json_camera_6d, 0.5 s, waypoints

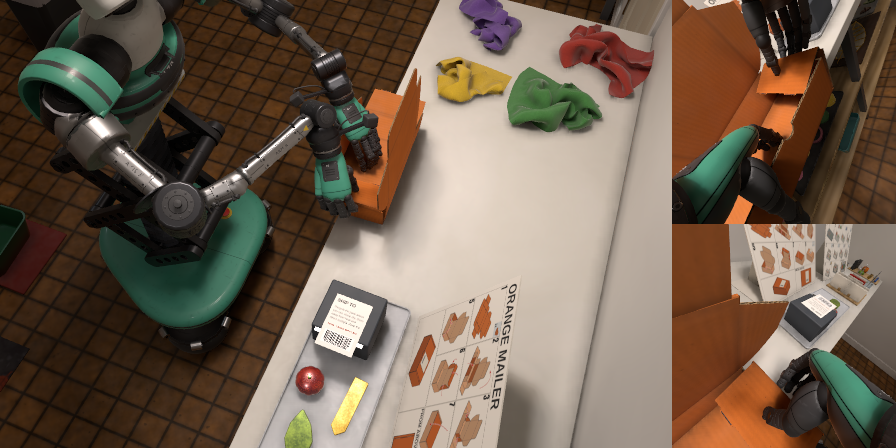R 35 -51 1445, 28 38 88, 1 91 -40, 30, tips 23 17 125, 21 62 125, 4 63 124, -13 60 122, -27 62 109. L 36 -178 1598, 2 48 88, -58 -71 40, 96, tips 15 12 123, 21 -106 124, 4 -107 125, -12 -107 122, -28 -104 102. Base. Camera 2073, 0 -54 -84
{"right": {"position": [0.035, -0.051, 1.445], "rotation": [0.960, -0.124, -0.253, 0.012, 0.915, -0.403], "gripper": 0.030, "thumb": [0.023, 0.017, 0.125], "index": [0.021, 0.062, 0.125], "middle": [0.004, 0.063, 0.124], "ring": [-0.013, 0.060, 0.122], "little": [-0.027, 0.062, 0.109]}, "left": {"position": [0.036, -0.178, 1.598], "rotation": [-0.815, 0.516, -0.262, -0.579, -0.712, 0.397], "gripper": 0.096, "thumb": [0.015, 0.012, 0.123], "index": [0.021, -0.106, 0.124], "middle": [0.004, -0.107, 0.125], "ring": [-0.012, -0.107, 0.122], "little": [-0.028, -0.104, 0.102]}, "base": [0.000, 0.000, 0.000]}

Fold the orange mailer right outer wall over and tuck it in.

{"right": {"position": [0.043, -0.056, 1.448], "rotation": [0.940, -0.110, -0.324, 0.003, 0.949, -0.315], "gripper": 0.060, "thumb": [0.014, 0.008, 0.124], "index": [0.021, 0.085, 0.126], "middle": [0.004, 0.085, 0.125], "ring": [-0.013, 0.084, 0.122], "little": [-0.028, 0.086, 0.109]}, "left": {"position": [0.034, -0.170, 1.614], "rotation": [-0.816, 0.509, -0.272, -0.577, -0.742, 0.341], "gripper": 0.089, "thumb": [0.015, 0.012, 0.123], "index": [0.021, -0.106, 0.124], "middle": [0.005, -0.093, 0.128], "ring": [-0.012, -0.107, 0.122], "little": [-0.028, -0.104, 0.103]}, "base": [0.000, 0.000, 0.000]}
